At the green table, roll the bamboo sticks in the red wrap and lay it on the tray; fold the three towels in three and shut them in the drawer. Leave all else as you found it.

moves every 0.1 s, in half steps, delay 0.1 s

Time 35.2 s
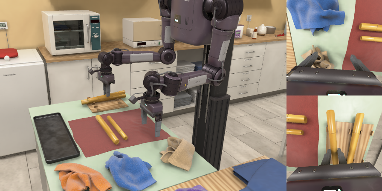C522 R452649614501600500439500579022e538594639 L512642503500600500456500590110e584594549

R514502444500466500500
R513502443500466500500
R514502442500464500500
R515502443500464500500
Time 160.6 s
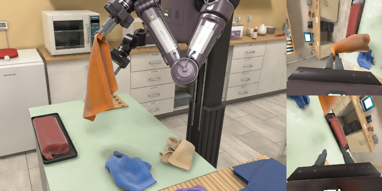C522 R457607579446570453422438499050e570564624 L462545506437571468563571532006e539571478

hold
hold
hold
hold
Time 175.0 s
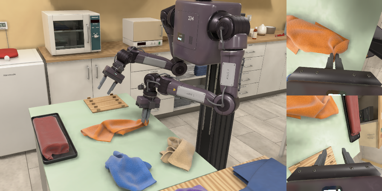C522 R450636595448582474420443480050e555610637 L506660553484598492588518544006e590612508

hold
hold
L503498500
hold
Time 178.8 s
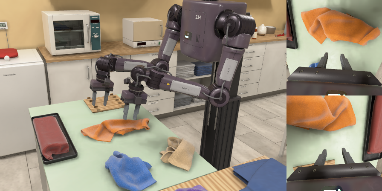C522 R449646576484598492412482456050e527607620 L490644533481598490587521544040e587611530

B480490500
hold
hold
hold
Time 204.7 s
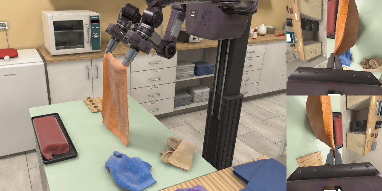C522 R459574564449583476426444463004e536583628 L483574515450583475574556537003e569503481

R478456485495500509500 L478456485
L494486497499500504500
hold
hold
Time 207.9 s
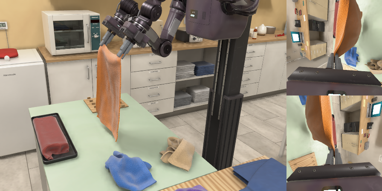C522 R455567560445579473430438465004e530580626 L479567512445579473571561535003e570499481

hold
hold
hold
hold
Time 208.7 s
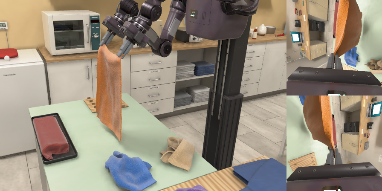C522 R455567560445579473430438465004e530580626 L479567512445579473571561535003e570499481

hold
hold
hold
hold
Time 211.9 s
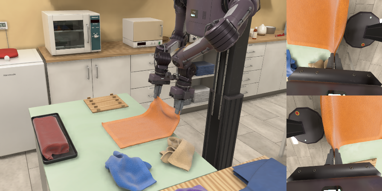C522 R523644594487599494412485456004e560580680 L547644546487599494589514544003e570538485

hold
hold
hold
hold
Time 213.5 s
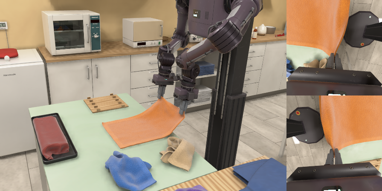C522 R530645598487599494411486456004e567579685 L554645550488599494589513544003e578539489

hold
hold
hold
hold
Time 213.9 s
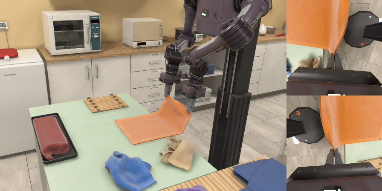C522 R536644601486599494412485456004e572580686 L560644553487599493589514544003e582539492

hold
hold
hold
hold
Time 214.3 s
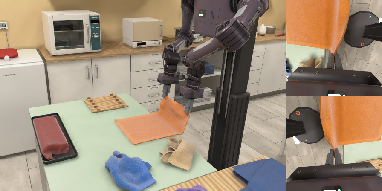C522 R535644600487599494412485456004e571579687 L559644552488599494589514544003e582539491

hold
R499500499 L499500499
hold
hold
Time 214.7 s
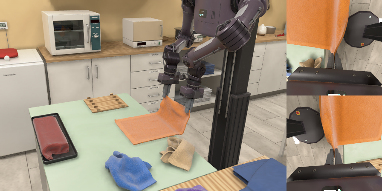C522 R535644600487599494412486456004e571579686 L559645552488599494589514544003e582539491

hold
hold
hold
hold
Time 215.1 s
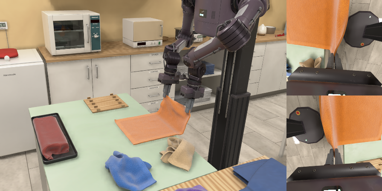C522 R535644601487599494412485456004e571579687 L559644552488599494589514544003e582539491

R480502492503500494500 L479502491503500494500
R460504484505500489500 L456504483505500489500
R457508481508500486500 L449504478507500487500
R456508480507500487500 L449508478507500490500
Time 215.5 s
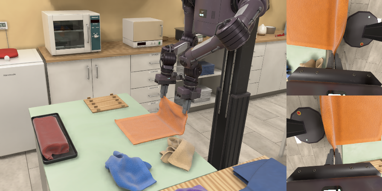C522 R530645599491600496411490455004e578583677 L554645550492600495589509544003e581538492

R457518481505500489500 L450520477505500491500
R461532482505500491500 L454532478504500490500
R461538482504500493500 L456536480504500490500e475510523
R463536484503500494500 L456536483504500493500e472508526
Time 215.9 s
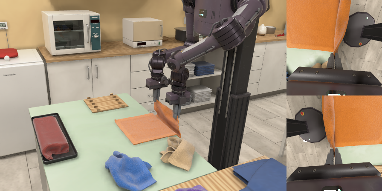C522 R521650594500600501411500455004e577587660 L543650545500600500590500545003e578539494

R471536486 L466536484501500499500
R481534491499500501500 L479534488
R486534495 L486534492499500504500
R487534496497502503500 L486534495
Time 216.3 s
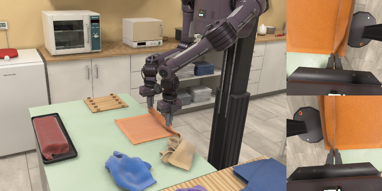C522 R514658591503600502411503455004e568588656 L535658541503600502589497544003e574542499

R487534493497500503500 L486534492497500503500
R486532495499500504500 L486530492497500503500
R491518497 L489518495
R499504501500500500500
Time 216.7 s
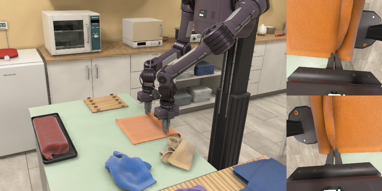C522 R511666589500600500411500455004e561588657 L531666539500600500590500545003e572546502

hold
hold
R503500500
hold
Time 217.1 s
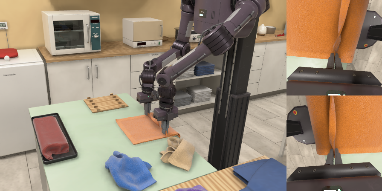C522 R510666589500600500410500455004e561587657 L531666539500600500590500545003e572546503

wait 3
R501500501500500500536 L501498501500500500537
L501500501
hold
hold
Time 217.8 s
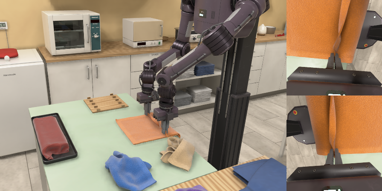C522 R510666589500600500411501455004e561587657 L531666539500600500590500545003e572546503

hold
hold
hold
hold
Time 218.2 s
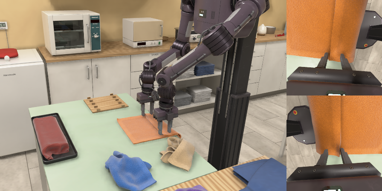C522 R510667589500600500411501455040e561587657 L531667539500600500590500545040e572546503

R501500501
hold
L501500501
R491500495 L493500496
R474500486 L477500489
R460498481 L466498484
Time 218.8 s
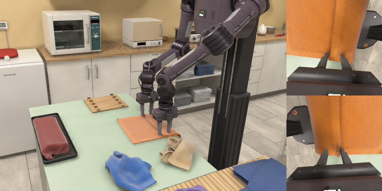C522 R509667588500600500411501455040e560587656 L529667538500600500590500545040e572546503

R457498481 L463498481
R459500480 L464500482
R461498480 L467500482
R460490481 L467490482
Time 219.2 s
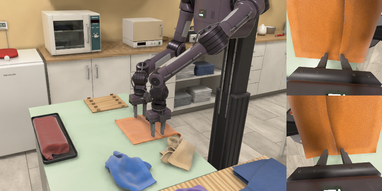C522 R499667583501600500411501455040e553586650 L521667534500600500590500545040e569547507

R459480480 L463478481
R457472478 L460472481
R457470478 L461472480
R457476478 L460476478e476488525
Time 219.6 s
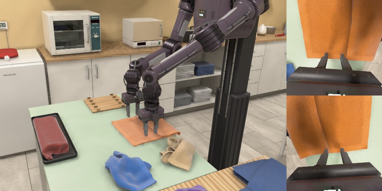C522 R489663579501600500410501455040e546584643 L512663530500600500590500545040e566545509

R456486480 L458486477e472494535
R454492484 L458492477
R456492483 L458492477
R469492487 L470492482
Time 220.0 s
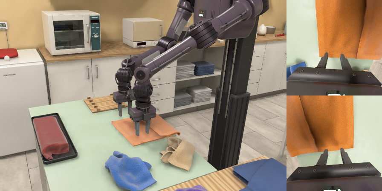C522 R479660574501600500411501455040e538580636 L502660525500600500590500545040e561544515

R489496495 L490496493
hold
hold
hold
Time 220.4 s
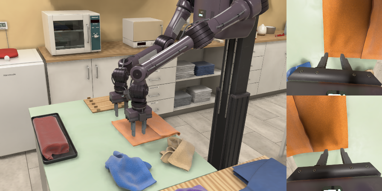C522 R476660573501600500411501455040e534577633 L499660523500600500590500545040e559544520

hold
hold
R501496501
Re500512497 L504496501e497506497
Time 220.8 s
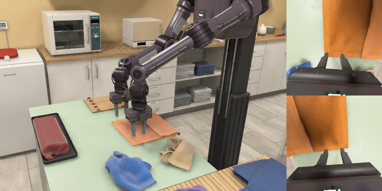C522 R476660573500600500411501455040e534577633 L499660523500600500590500545040e559544520

Re504524498 Le498508487
Re504532498 Le500510483
Re503534497 Le500512483
Re503536494 Le500516483
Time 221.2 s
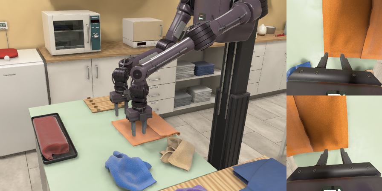C522 R476660573500600500410500455040e536583634 L499660523500600500590500544040e559545516

Re504536493 Le501516484
Re505536491 Le501516487
R503498500e503532491 Le501516490
Re500526492 Le498514493
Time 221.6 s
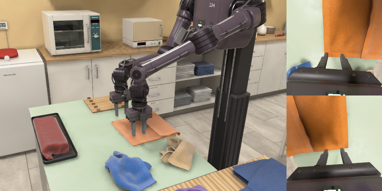C522 R476660573500600500411500455040e539592633 L499659523500600500590500545040e560548511

R501500501e498518493 Le499512499
Re497510494 L501500501
hold
hold
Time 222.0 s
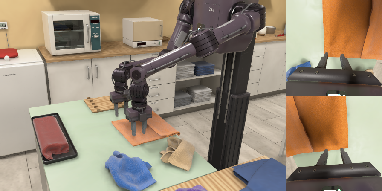C522 R476660573500600500411500455040e540597632 L499660523500600500590500545040e561550508

R501500499 L503500500
R488508486500500497500 L496508493501500499500
R475518474501500496500 L488518483503500494500
R468522467503500494500 L485524478504500493500
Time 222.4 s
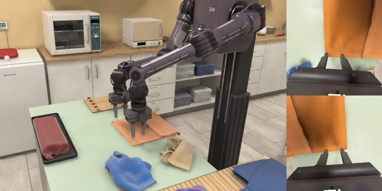C522 R474661570502600501411502455040e538596631 L498661521501600501589499545040e560551510

R471522470 L485524481503500494500
R484518485501500499500 L493520490
R499516499 L503514500
R504514501 L509512503
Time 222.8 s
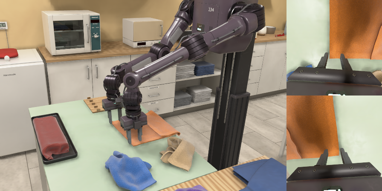C522 R469667565505600503411506455040e528587624 L495667518505600503589494544040e556557521

R506514503 L507514501
hold
L504500501
L507500501
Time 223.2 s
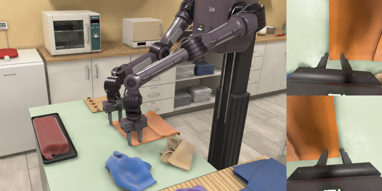C522 R469669565505600502411505455040e527586623 L495669518505600503589495545040e555559525

hold
hold
R501500501499500501497 L507500501500500500497
hold
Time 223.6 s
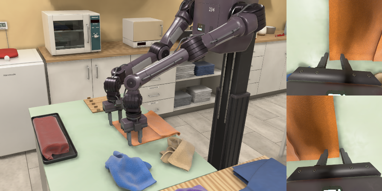C522 R469669565505600502411505455040e527586623 L495669518505600503589495545040e555559525

R503502503500500500508
L507500501500500500508
R504500501500500500497 L504500501499500501497
hold
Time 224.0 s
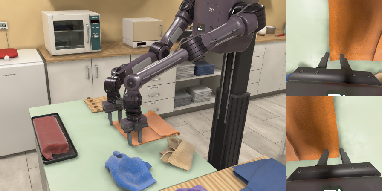C522 R469669565505600502411505455038e527585623 L495669518505600503589494544037e555560526

hold
R503500503499500501497 L507500501
L507500501500498500497
R501502501500500500497
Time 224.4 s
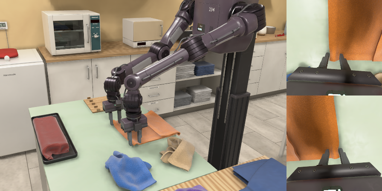C522 R469669565504600502411505455032e527586623 L495669518505600502589495545031e555559525

L504502501500500500497
R504500501500500500497
L506500500499500501497
R501502501499500501497
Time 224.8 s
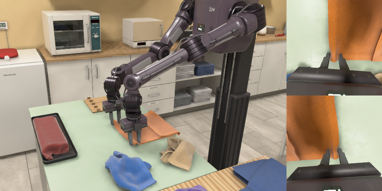C522 R469669565505600502411505455026e526585623 L495669518505600503589494545025e555560527

L507502501500500500497
R504502501500500500497
L506500500499500501497
R503502503500500500497
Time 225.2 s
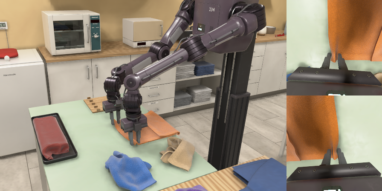C522 R469669565505600502411505455021e527585623 L495669518505600502589494545020e555560527

L506502500500500500497
R501502501499500501497
L507502501500500500497
R503502503500500500497
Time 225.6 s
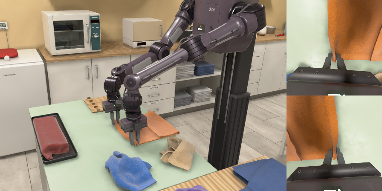C522 R469669565505600502411505455015e527585623 L495669518505600503589494545014e555560527

L506502500499500501497
R503502500500500500497
L506502500500500500497
R503502503499500501497
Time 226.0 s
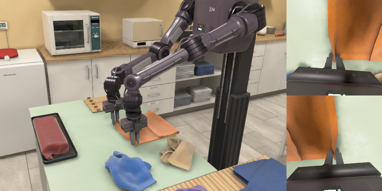C522 R469669565505600502411505455009e526585623 L495669518505600502589495545008e555560526

R503502503 L507502501500500500497
hold
hold
hold
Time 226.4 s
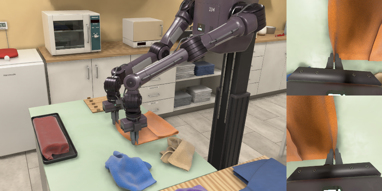C522 R469669565504600502411505455006e527586623 L495669518505600503589494544005e555560527

R503502503500500500508
L507502501499500501508
hold
hold
hold
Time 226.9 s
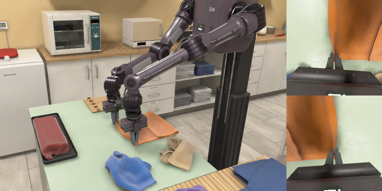C522 R469669565504600502411505455006e527586623 L495669518505600502589495544005e555560526

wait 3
R504502501500500500505 L507502501500498500505
Re507502493
Re515508493 L507502501500500500500
Re517508491
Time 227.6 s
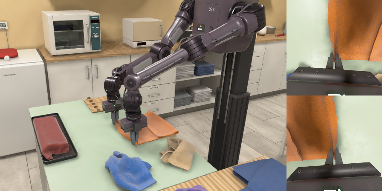C522 R469669565505600502411505455006e528586623 L495669518505600502589495545005e555560526

Re514506488
R506498503 L511500503
R513482507500500503500 L519482507499500501500
R520462511499500504500 L524462512499500504500
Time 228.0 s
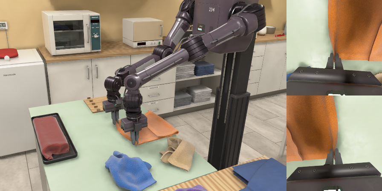C522 R469668565504600502411505455005e532589622 L496669518505600502589495545005e556559525

R529448514497500506500 L527444512497500506500
R530444515497500506500 L530440515497500506500
R536448520499500504500 L536444520499500504500
R544454526 L543452527
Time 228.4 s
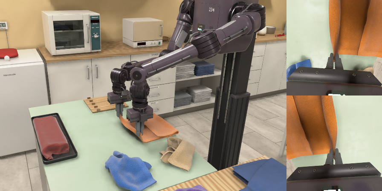C522 R475657568500600500411500455005e541596628 L501657521500600500589500545004e562551507

R550458529 L550456529500500500500
R550458529 L550456529
R553470529500500497500 L553472529501500499500
R554490530501500496500 L554490533503500494500
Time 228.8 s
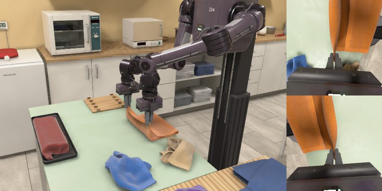C522 R485648574499600500411499455005e552601633 L512648527500600500589500545004e570546497

R553502531503500494500e533512523 L556502531503500494500
R553506531504500493500 L554504533503500494500
R550514529504500493500 L552512530504500493500
R544524526503500494500 L546524527504500493500
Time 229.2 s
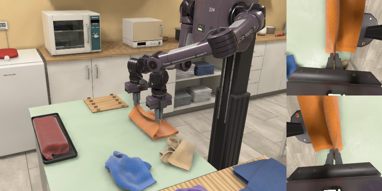C522 R497648580504600502411505455005e561604639 L524648534504600502589495545004e574547493

R543532525503500494500 L543532525503500494500
R543534525504500493500 L543534525503500494500
R534534522503500494500 L536534520503500494500
R526536516503500494500 L527536515503500494500
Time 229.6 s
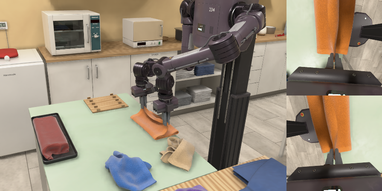C522 R506655585509600504411510456005e568605643 L533655539509599505589490545004e576551493

R523538514 L523536514501500496500
R521538512501500496500 L520536514501500496500
R516526510 L516526510
hold
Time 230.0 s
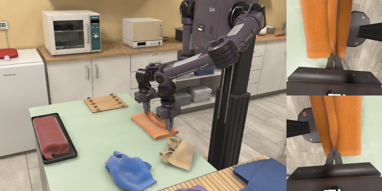C522 R511664588512599506411513456005e571606646 L537664542512599506588486545004e576556495

hold
hold
R501500501500500500535 L501498501500500500535
hold
R501498501
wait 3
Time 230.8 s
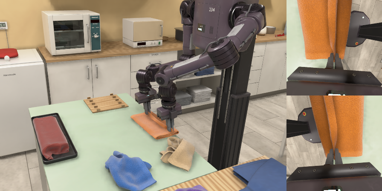C522 R511664588512599506411513456005e571606646 L538664542512599506589486545004e577557495

hold
hold
hold
hold
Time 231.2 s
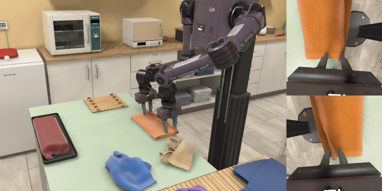C522 R511664588512599506411513456033e571606646 L538664542512599506588486545039e576557495

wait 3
R501498501 L501498501
R503498503 L503496503
R510496507 L509496505
R519496509 L516496510
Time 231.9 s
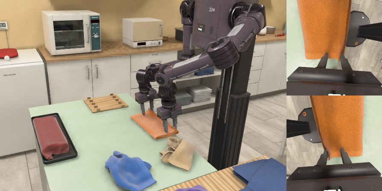C522 R511664588512599506411513456040e571606646 L538664542512599506588486545039e577557495

R521496509 L521498512
R521498512 L523498511
R521498512 L521498509
R520498511 L520496511
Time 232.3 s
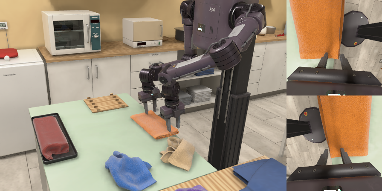C522 R516663591512599506411513456040e575606649 L542663544512599506588486545039e578557494

R520498511 L520496511
R520498511 L520498511
R513498507 L513498507
hold
